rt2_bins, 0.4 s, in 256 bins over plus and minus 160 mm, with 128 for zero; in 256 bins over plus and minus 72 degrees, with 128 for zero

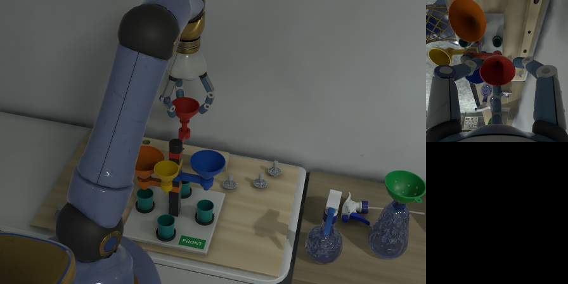R 520 -42 292, 0 0 -100, 87 -50 0, 63, tips 0 -39 146, 35 20 147, -34 20 146. Base. Camera -650 -339 1140, 77 15 -62, 23 -97 5

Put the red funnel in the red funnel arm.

0 128 128 111 128 128 128 168 128 128 128 128 128 128 129 129 128 128 128 128
